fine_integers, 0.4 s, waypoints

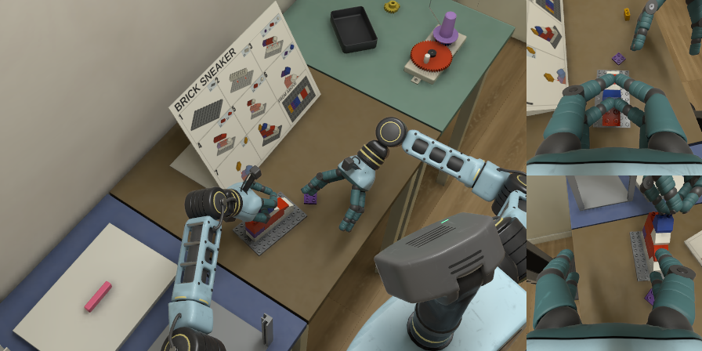R 446 -192 111, 1 82 -58, 100 -1 0, 109, tips 19 -63 132, 19 63 132, -19 63 132, -19 -62 132. L 545 -90 130, 4 -71 -70, -100 -6 1, 0, tips 19 7 130, 19 -6 131, -19 -6 128, -19 6 126. Base. Camera -96 421 1446, 44 -35 -83, -64 -77 -2
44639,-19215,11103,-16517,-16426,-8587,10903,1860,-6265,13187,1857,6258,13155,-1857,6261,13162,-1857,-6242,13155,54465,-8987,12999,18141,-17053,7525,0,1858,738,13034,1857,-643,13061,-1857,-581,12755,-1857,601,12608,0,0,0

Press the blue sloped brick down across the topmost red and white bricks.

45751,-19250,11302,-20032,-14901,-8909,7458,1859,-4398,12959,1857,4335,12941,-1857,4341,13048,-1857,-4317,12941,49808,-5607,17655,17704,-16889,7838,4587,1858,3106,13158,1857,-3118,13144,-1857,-3478,13191,-1857,3601,13108,14,4,4
